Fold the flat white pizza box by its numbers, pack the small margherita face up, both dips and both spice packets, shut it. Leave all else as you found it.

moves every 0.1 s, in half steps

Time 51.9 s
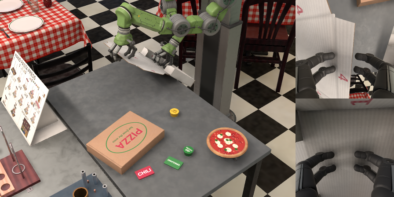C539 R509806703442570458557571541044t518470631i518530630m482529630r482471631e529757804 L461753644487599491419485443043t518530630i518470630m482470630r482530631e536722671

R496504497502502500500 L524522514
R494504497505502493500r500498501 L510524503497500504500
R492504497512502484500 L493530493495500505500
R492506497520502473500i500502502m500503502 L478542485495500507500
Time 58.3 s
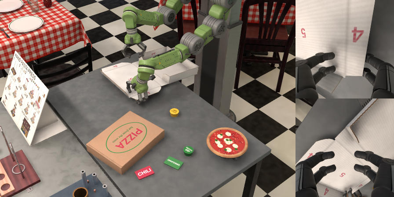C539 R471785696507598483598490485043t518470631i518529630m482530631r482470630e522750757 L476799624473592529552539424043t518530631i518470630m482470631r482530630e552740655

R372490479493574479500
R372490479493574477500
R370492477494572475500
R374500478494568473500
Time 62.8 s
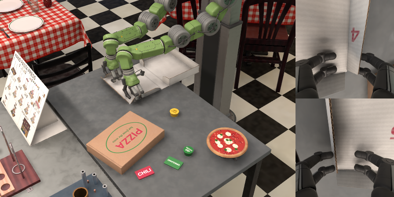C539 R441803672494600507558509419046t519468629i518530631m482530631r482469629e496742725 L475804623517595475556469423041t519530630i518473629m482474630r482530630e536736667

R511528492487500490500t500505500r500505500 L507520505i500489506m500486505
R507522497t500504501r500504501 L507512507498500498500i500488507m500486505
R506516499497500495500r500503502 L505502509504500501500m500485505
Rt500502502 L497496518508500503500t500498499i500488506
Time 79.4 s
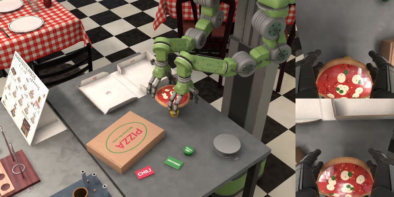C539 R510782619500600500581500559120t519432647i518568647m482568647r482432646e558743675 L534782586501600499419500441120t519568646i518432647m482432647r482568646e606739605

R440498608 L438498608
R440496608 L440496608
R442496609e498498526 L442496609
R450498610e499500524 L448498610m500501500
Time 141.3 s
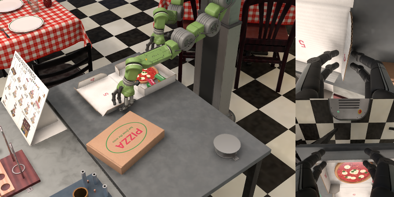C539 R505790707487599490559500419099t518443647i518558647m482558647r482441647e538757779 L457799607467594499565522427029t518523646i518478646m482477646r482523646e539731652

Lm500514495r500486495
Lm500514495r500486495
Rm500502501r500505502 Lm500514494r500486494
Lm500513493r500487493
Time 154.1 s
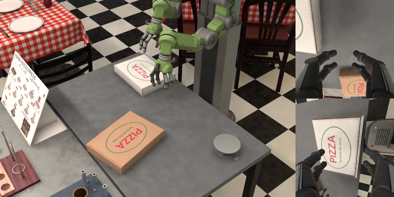C539 R498767693477596483577528557100t519442647i518557647m482558647r482442647e534745767 L510777616486598488568500427040t519528647i518472646m482472646r482528646e571742672

hold
R502500502500500500500
hold
hold
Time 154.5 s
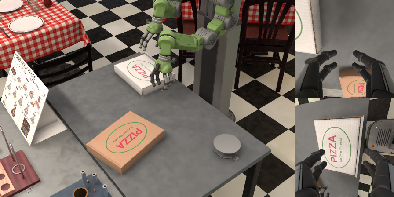C539 R499766694477596483577529557100t519442647i518557647m482558647r482442647e534745768 L509777616487598487568500427040t519528647i518472646m482472646r482528646e571742672

hold
L502498502
hold
L503498505
hold
L502498502
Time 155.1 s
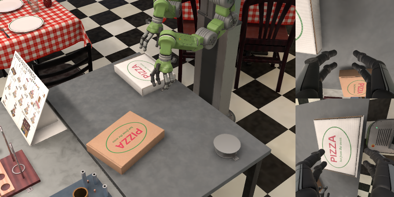C539 R499767694477596483577529557100t519442647i518557647m482558647r482442647e534745768 L510777616487598487568500427040t519528647i518472646m482472646r482528646e572742672

hold
hold
hold
hold
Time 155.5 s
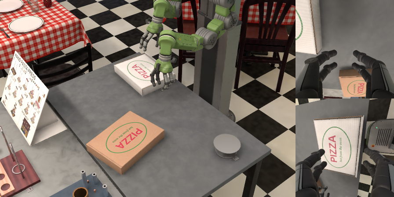C539 R499767694477596483577529557100t519442647i518557647m482558647r482442647e534745768 L510777616487598487568500427040t519528647i518472646m482472646r482528646e572742672

hold
hold
hold
hold
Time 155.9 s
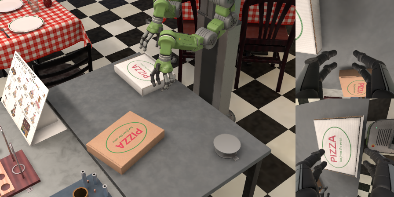C539 R499767694477596483577529557100t519442647i518557647m482558647r482442647e534745768 L510777616487598487568500427040t519528647i518472646m482472646r482528646e572742672

done
